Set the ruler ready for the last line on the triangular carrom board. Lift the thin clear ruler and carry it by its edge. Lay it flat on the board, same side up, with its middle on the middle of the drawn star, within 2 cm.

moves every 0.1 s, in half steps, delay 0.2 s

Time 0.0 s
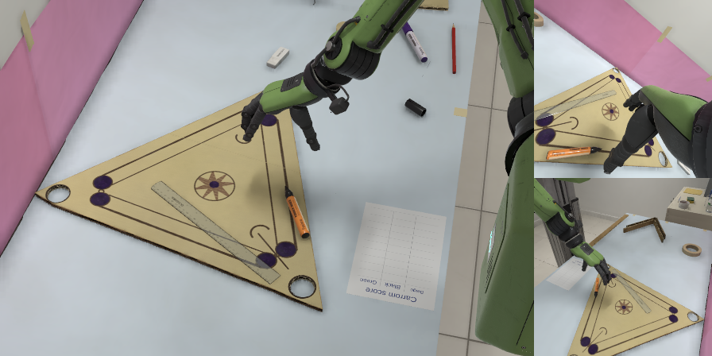C547 R512769519500600500403500523096t515488623i521606624m504606625r487607622e577661520

hold
Rm500498500
Ri498500500m500481499r500489501
Ri496500500m500456485r500458494
Ri495500500m502446462r502437467
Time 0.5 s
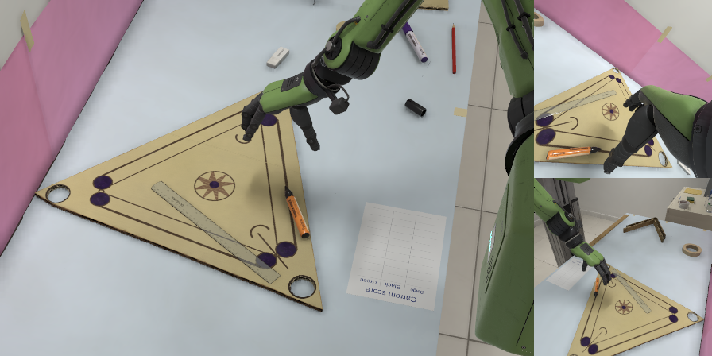C547 R512769519500600500403500523096t515488623i521606624m504604625r487606622e577661520

Rm502461457r503451448
Ri498500500m502484470r502480459
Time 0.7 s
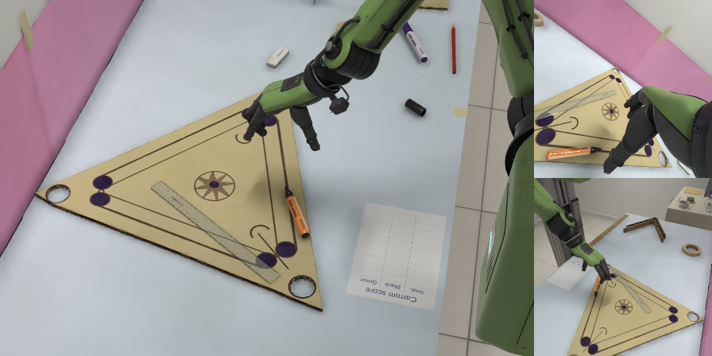C547 R512769519500600500403500523085t515488623i518605624m504571616r487575619e577661520

Rr501497481
Rm500499494r500499493
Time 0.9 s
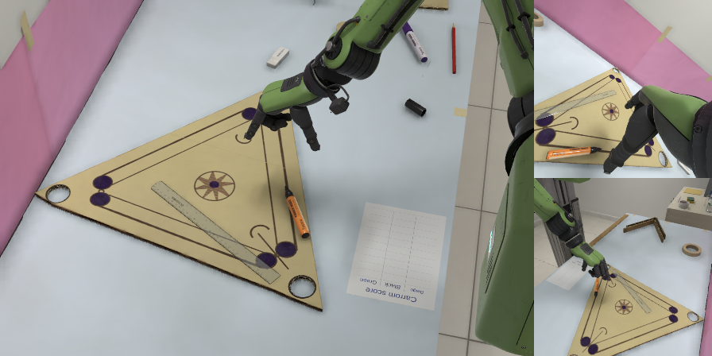C547 R512769519500600500403500523072t515488623i516604624m506545584r490540580e577661520

Rt500501500i500499500m500500496r500500495
R511500497501500504500t500509501i500491501m500500497r500501496
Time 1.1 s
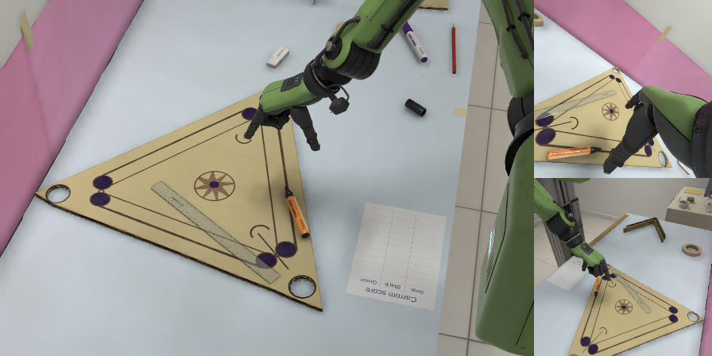C547 R512769519500600500403500523072t515488623i515605624m506544578r490540571e577661520

R525502490503500513500t500514501i500488501
R535504482503502519500t500514499i500485495
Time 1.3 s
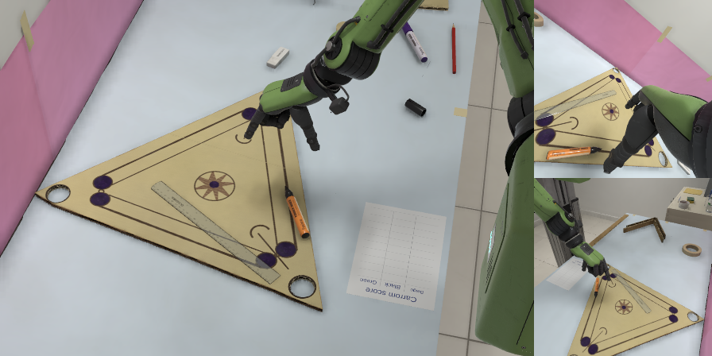C547 R512769519500600500403500523070t515489623i515604624m506544575r490540567e577661520

R537510476505504522500t500512493i500486489
R532516471507504522500t500513485i500488484
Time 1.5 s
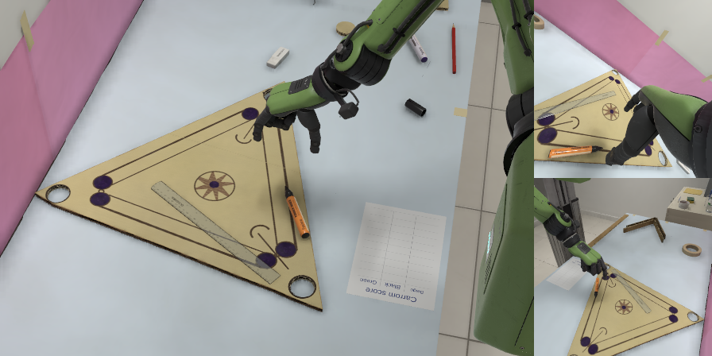C547 R516769517492600501403492523051t515501624i515591624m506544574r490540566e591668523

R521522464507504520500t501512491i500496500
R512528458505504520500t500515496i501487497m500500497r500500498
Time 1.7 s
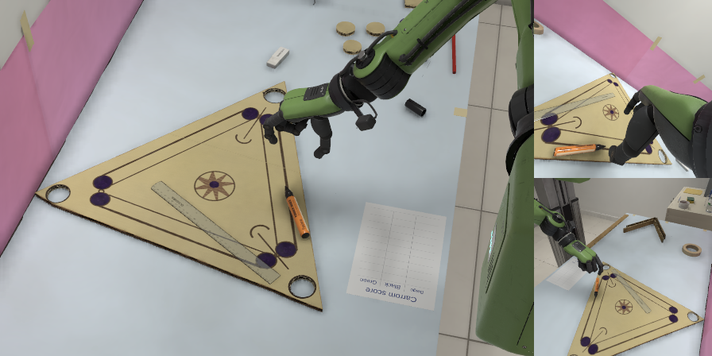C547 R519770516486599503404486524040t515508620i516583617m506544574r490540566e598674523

R505532456506506518500t500501495i500499495m500499500r500499500
R495538452506508516500t500506496i501493495m500500499r500500499
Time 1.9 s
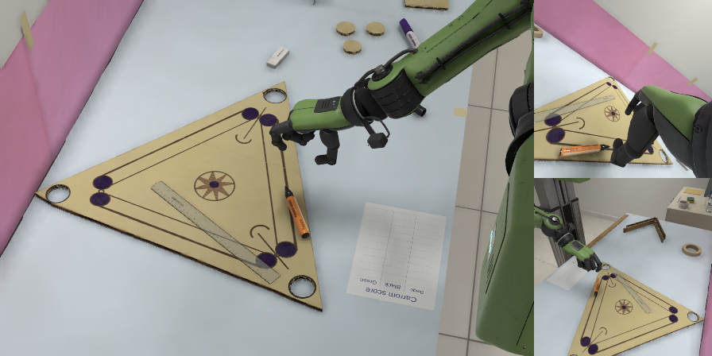C547 R520773512479598506406478525031t516516613i515580616m506544574r490540566e611688520

R486542447505508514500t501514494i502488496m500500497r500500497
R475544444504506509500t500498501i500500499m500500501r500500501
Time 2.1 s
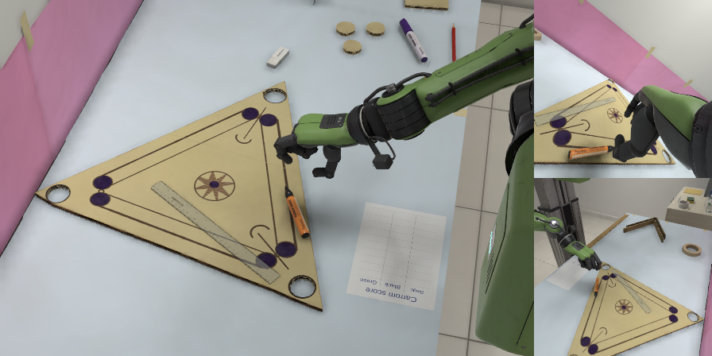C547 R520776507473596509408472527024t516519610i516575610m506543573r490540565e621704513

R467546442502506507500t500490499i499509498
R459546442501504504500
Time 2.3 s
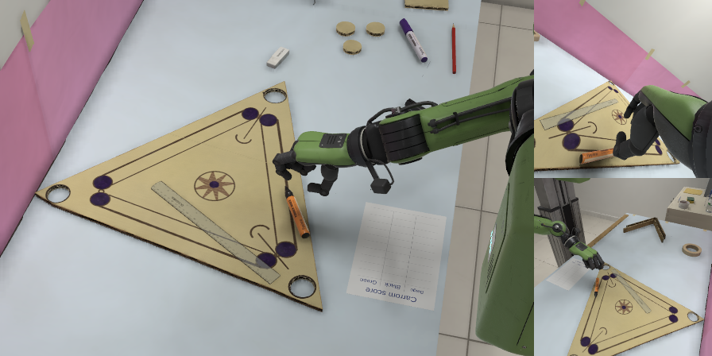C547 R518781501469594511410467529012t516528608i517566609m506544571r490540563e626721502

R454546443500504502500i499506500
R454544445
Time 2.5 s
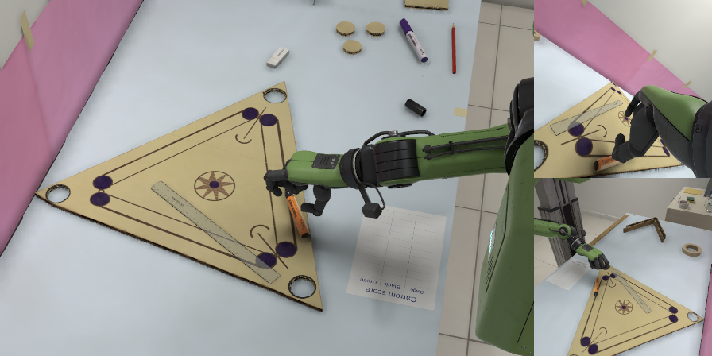C547 R514786495467594512412465531026t516518609i516575608m506543574r490540566e626736488

R455540448499500498500
R468528463
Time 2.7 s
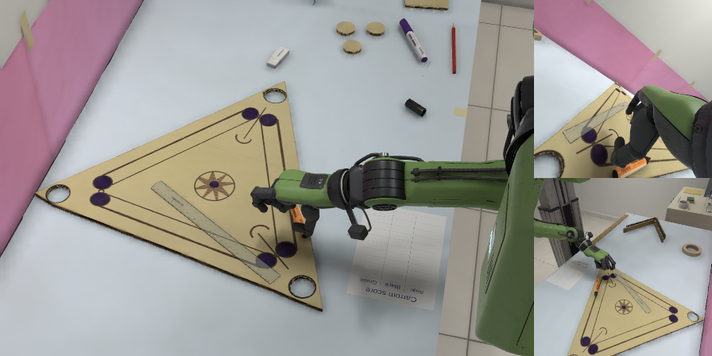C547 R509790489467593513412464532030t516515608i516579608m506543574r490540566e622746476

R486512482
hold
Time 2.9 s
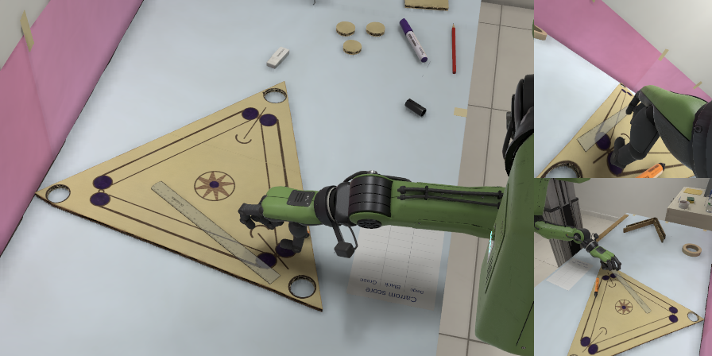C547 R505794484468594512412465532031t516515608i516579608m506543574r490540566e616753466

hold
hold
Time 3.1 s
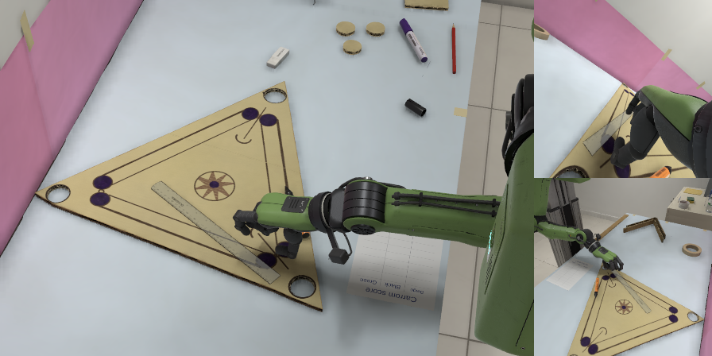C547 R504795483468594512412466532031t516515608i516579608m506543574r490540566e614755462

R500502500499502498500
R500514500496506491500
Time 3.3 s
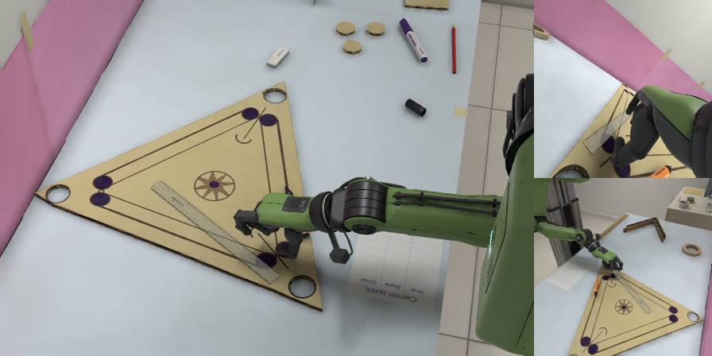C547 R504795483468594512412466532031t516515608i516579608m506543574r490540566e614755462

R500528502494510484500
R500536502491512479500
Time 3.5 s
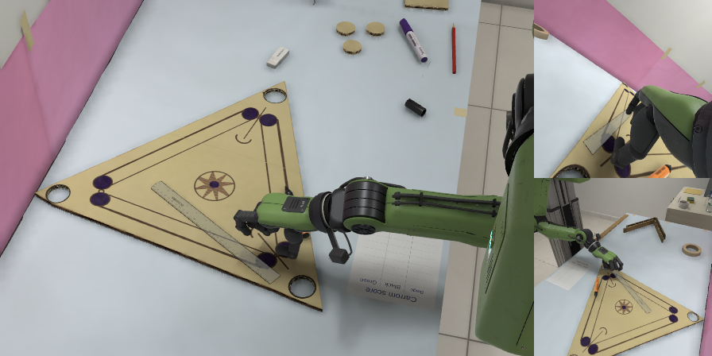C547 R504796483469594512412467533031t516515608i516579608m506543574r490540566e614755462

R500534502491512479500
R500526502495508486500
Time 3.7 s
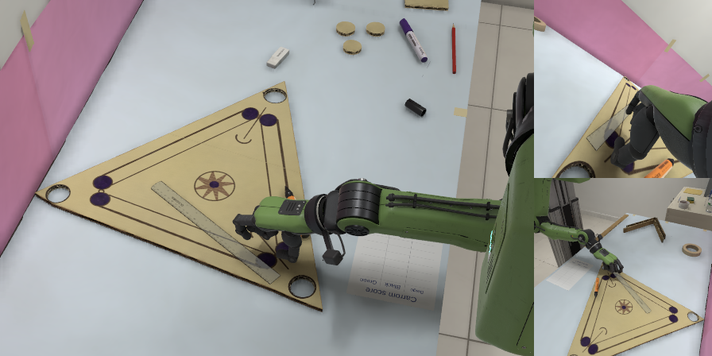C547 R504800483478597509411476539031t516515608i516579608m506543574r490540566e610756460

R500518502
R502512500500500500500
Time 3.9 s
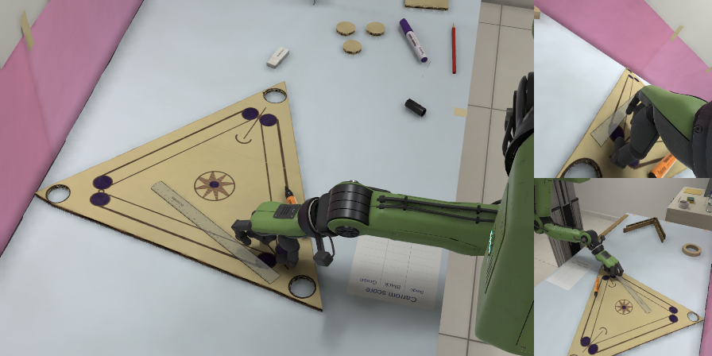C547 R504803483483598508411482542031t516515608i516579608m506543574r490540566e608757460

R500508500
hold
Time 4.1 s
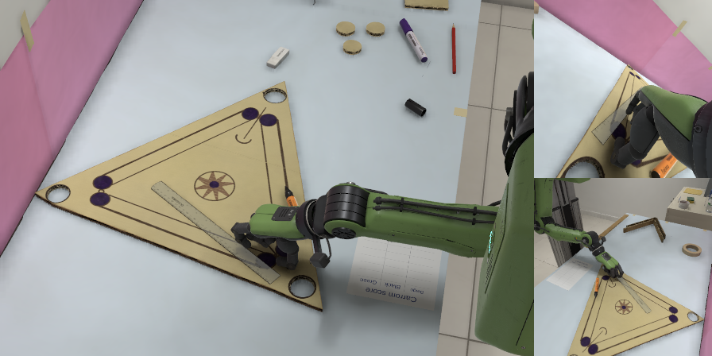C547 R504805484484598507411483542031t516515608i516579608m506543574r490540566e607757459

hold
hold
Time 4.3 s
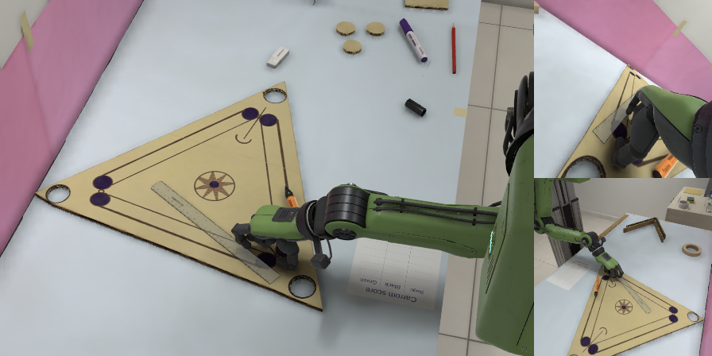C547 R504805484484598507411482542031t515515607i516579608m506543574r490540566e607757459

R492502492500498500500
R482502479500494500500
R470500470500492500500
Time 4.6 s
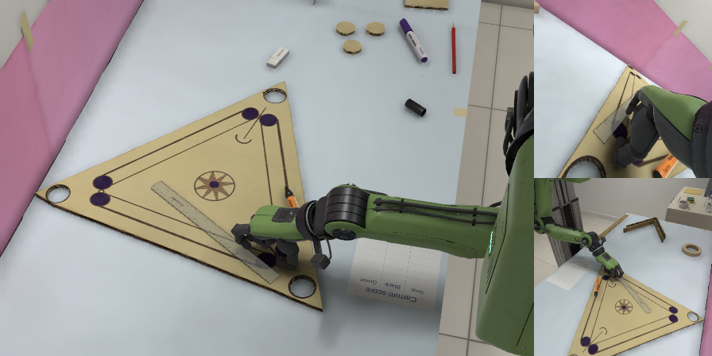C547 R504805483484598507411483542031t515515607i516579608m506543574r490540566e607757459

R465500465500492500500t502499501
R459502459500490500500
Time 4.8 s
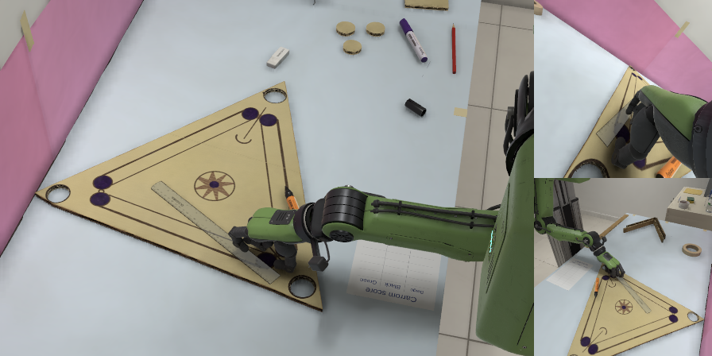C547 R503805481484599507410483541031t514515607i516579608m506543574r490540566e605758457

R453502456500488500500
R447502454500488502500
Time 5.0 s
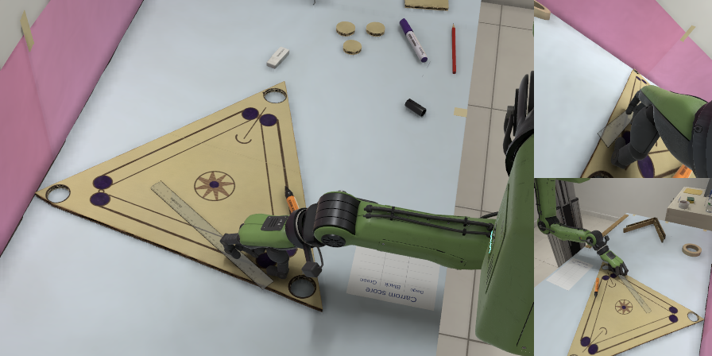C547 R499805478484599507409483538031t515515607i516579608m506543574r490540566e602759454

R441504455501488504500
R438502458503486511500
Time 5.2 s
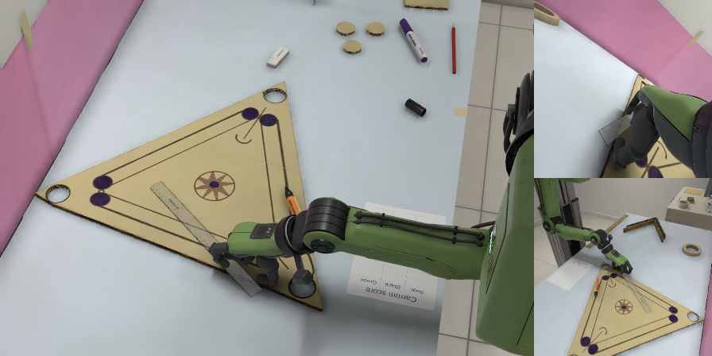C547 R494805473484599506407483534031t515515608i516579608m506543574r490540566e597760449

R440498460504488516500
R442496469504490517500t499501500
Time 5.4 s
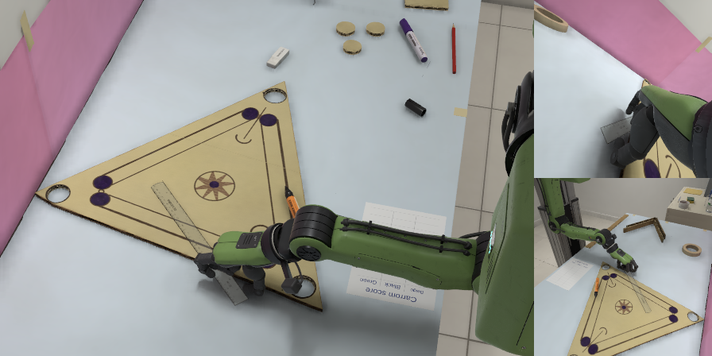C547 R488805468483598505406482530032t516514608i516579608m506543574r490540566e592761445

R440496477504494516500
R444496484503496513500
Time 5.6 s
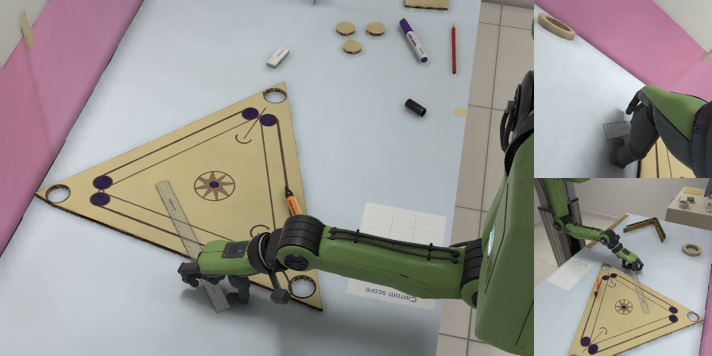C547 R482805464477597506406477525032t516514608i516579608m506543574r490540566e587761442

R449496490502496511500
R458498496
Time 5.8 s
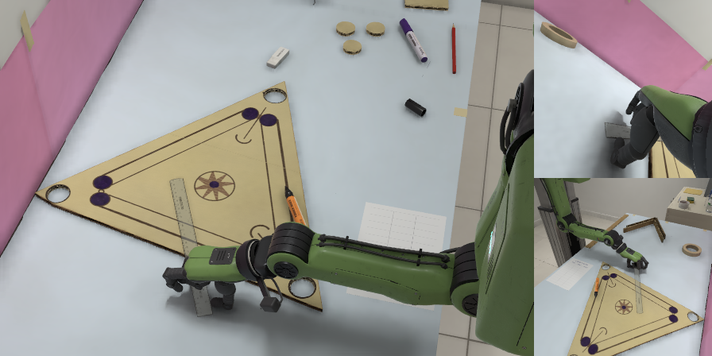C547 R475805462472596507407471522031t516515608i516579608m506543574r490540566e583761440

R469496501
R489488510500502500500
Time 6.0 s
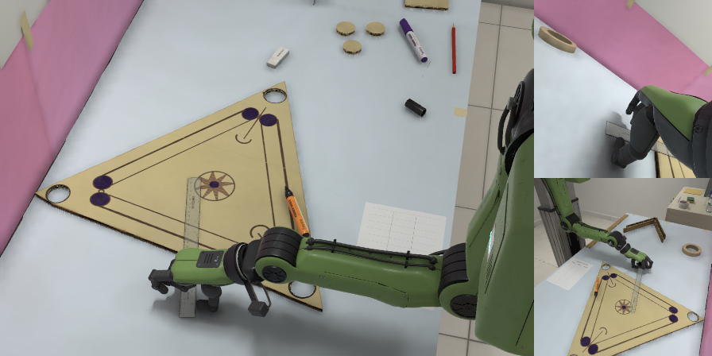C547 R469805460468594507408467520031t515515608i516579608m506543574r490540566e579760439

R509478523500504498500
R518472544499508496500
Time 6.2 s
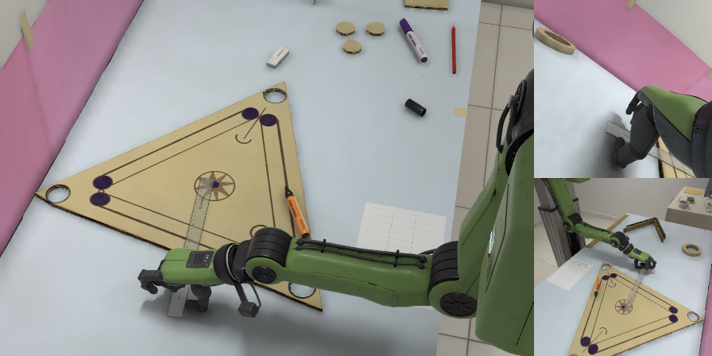C547 R466804460467594507408466520031t515515608i516579608m506543574r490540566e576760440

R518474560499512496500t501503498i501497499
R517480574498516493500t501506499i501494498m500500499r500500499
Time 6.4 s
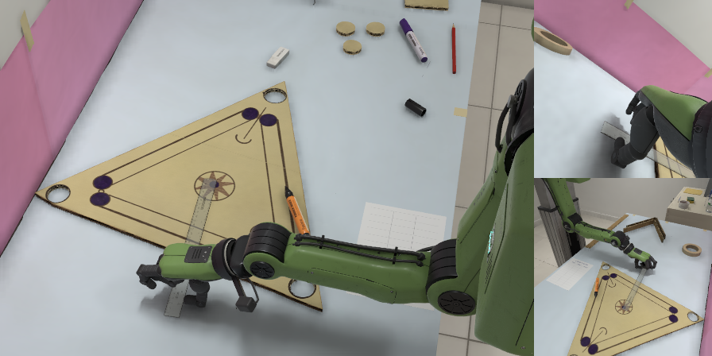C547 R466802463468594508408467521031t515515608i516579608m506543574r490540566e576760441

R519488583498518491500t500502499i500498500m500501500r500501500
R519496583498518491500
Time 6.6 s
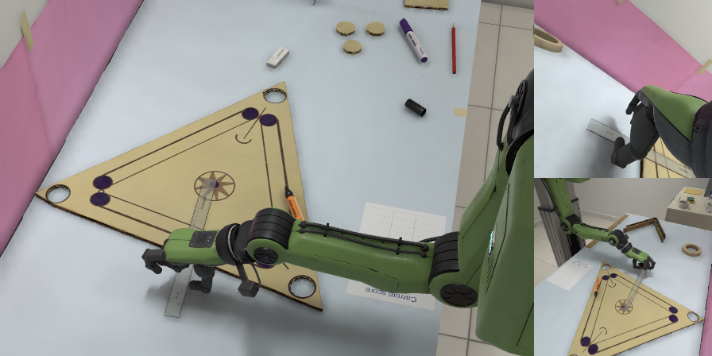C547 R468799469470595508408468525030t516516608i516578608m506543574r490540566e577760445

R519502575498516493500i500501500m500500501
R514504559499514496500
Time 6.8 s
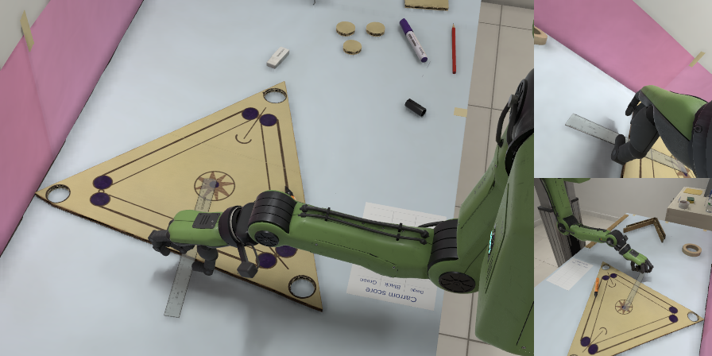C547 R471798480474596509410472533025t516519607i516575608m506544574r490540566e577758454

R510504542499510498500r500499500
R507502522
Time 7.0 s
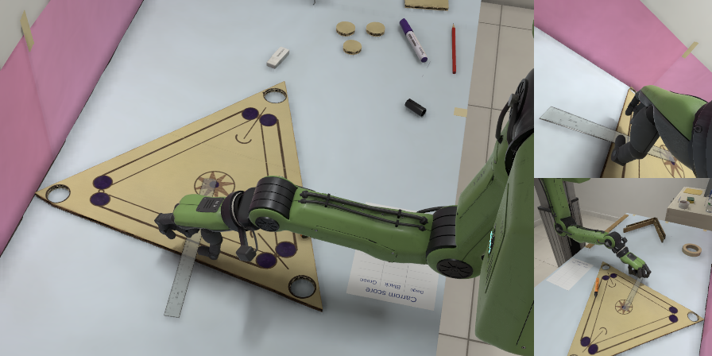C547 R472798485476597510411474537027t516518607i516576608m506544574r490541566e577758456

R504502509500502498500
hold
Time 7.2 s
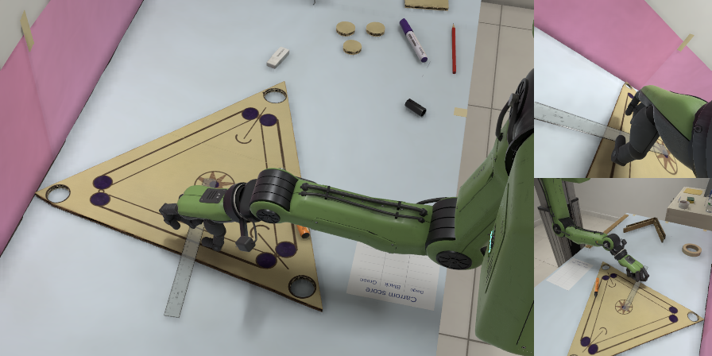C547 R473799490477597510412475541026t516518607i516576607m506544575r490541566e578757459

hold
R498506501496504493500
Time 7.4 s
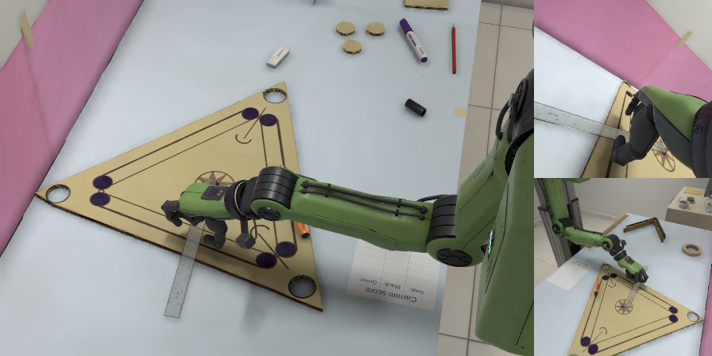C547 R474799491478597510412476542026t516518607i516576607m506544575r490540566e578757460

R497512503492508484500
R498516501490508481500
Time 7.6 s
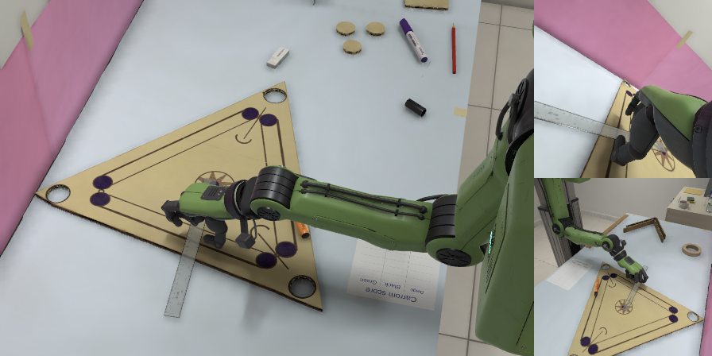C547 R474799491478597510412476541026t516518607i516576607m506544575r490540566e578757460

R500518502490508481500
R500518502489510479500
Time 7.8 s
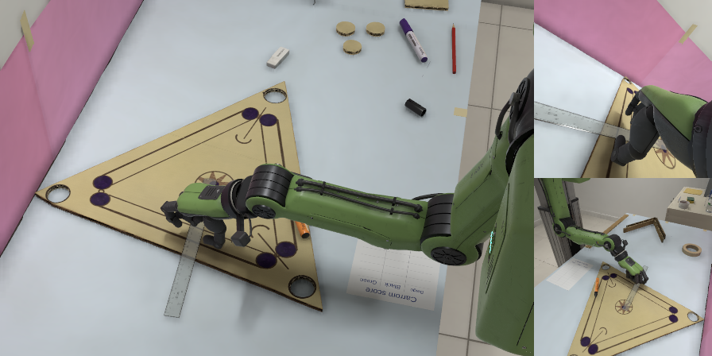C547 R474800491484598508412482545026t516518607i516576607m506544575r490540566e575756460

R500516502490510481500
R500514502493506488500
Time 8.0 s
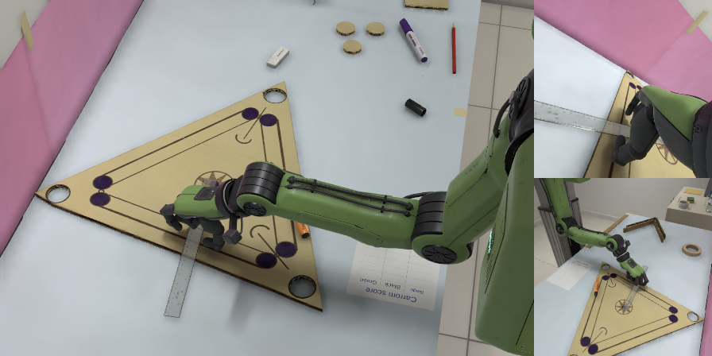C547 R474802491491600505413490548026t516518607i516576607m506544575r490540566e571756460

R500514500
R500510500
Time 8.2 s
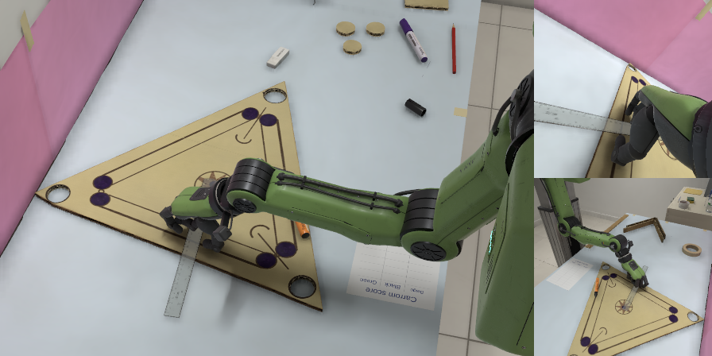C547 R474804491499600501414498551026t516518607i516576607m506544575r490540566e567754461

R500508500
R500504500
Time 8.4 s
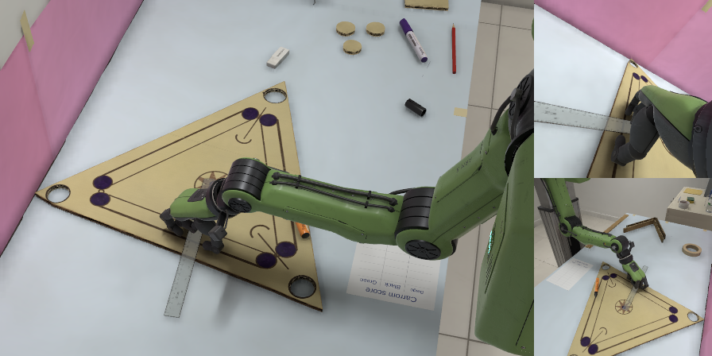C547 R474806491501600499415501552026t516518607i516576607m506544575r490540566e566754461

hold
Ri500501501
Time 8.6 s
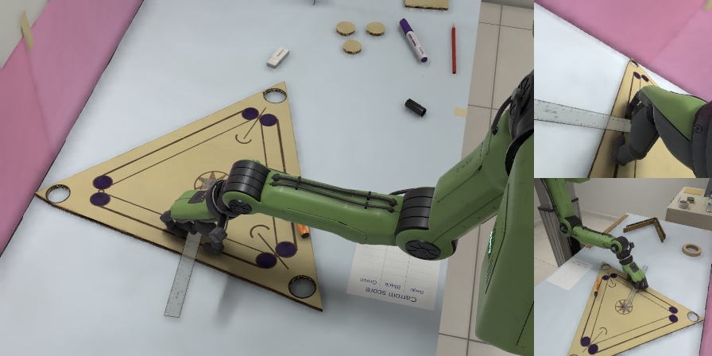C547 R474806492501600499415501552026t516518607i516575607m506544575r490540566e566754461

Rt501500500
Rt501503500i500498501
R500504500i500498500m500500499r500500499
Rt500505499i500496499m500500497r500500497
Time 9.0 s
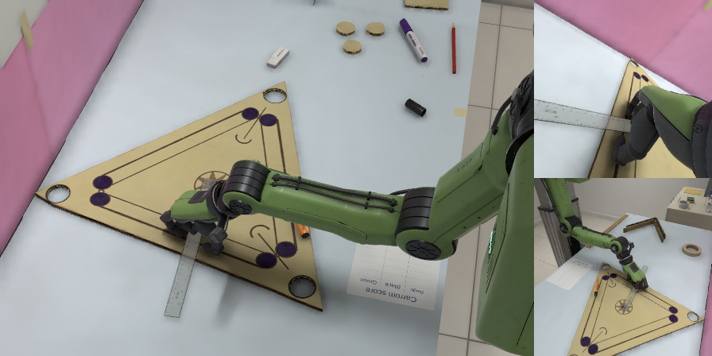C547 R474806491500600499415501552026t516518607i516576607m506544575r490540566e566754461

Rt500505499i501494499
Rt500505499m500500497r500500497
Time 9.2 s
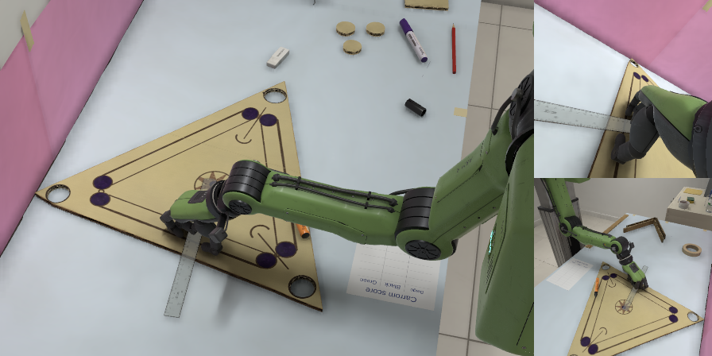C547 R474807492500600500415500552023t517520607i516574607m506544574r490540566e566754461

Rt500504499i500496499m500500497r500500497
R500502500t501504499i501496499m500500497r500500497
